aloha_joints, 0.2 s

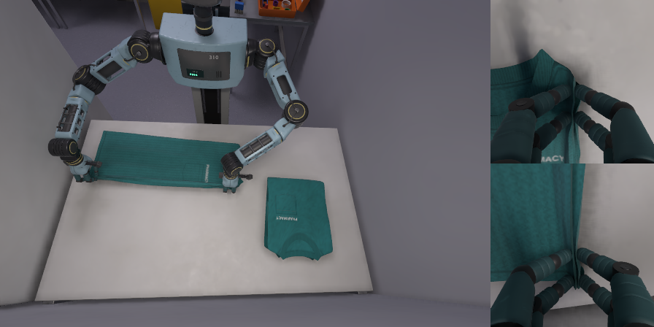R joints 16 61 -15 82 62 -83 3, 460 -499 28, 9 -1 -100, 99 -5 9, 3, tips 18 -7 130, 19 12 131, -19 14 131, -19 -5 130. L joints 76 30 -97 87 -103 74 56, 497 111 28, 3 -1 -100, 100 -6 3, 1, tips 19 9 131, 19 -9 131, -19 -8 131, -19 10 131. Torso joints 708. Base. Camera 874 83 1056, -43 9 -90, 2 100 9
[1.324, 0.526, -1.695, 1.515, -1.805, 1.290, 0.973, 0.01, 0.019, 0.009, 0.131, 0.019, -0.009, 0.131, -0.019, -0.008, 0.131, -0.019, 0.010, 0.131, 0.280, 1.066, -0.270, 1.426, 1.080, -1.455, 0.057, 0.03, 0.018, -0.007, 0.130, 0.019, 0.012, 0.131, -0.019, 0.014, 0.131, -0.019, -0.005, 0.130, 0.708, 0.000, 0.000, 0.000]

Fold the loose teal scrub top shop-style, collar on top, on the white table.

[1.324, 0.527, -1.696, 1.516, -1.806, 1.290, 0.974, 0.48, 0.019, 0.037, 0.131, 0.019, -0.037, 0.131, -0.019, -0.037, 0.131, -0.019, 0.037, 0.131, 0.279, 1.067, -0.269, 1.427, 1.080, -1.454, 0.057, 0.46, 0.019, -0.036, 0.131, 0.019, 0.037, 0.131, -0.019, 0.036, 0.131, -0.019, -0.038, 0.131, 0.708, 0.000, 0.000, 0.000]
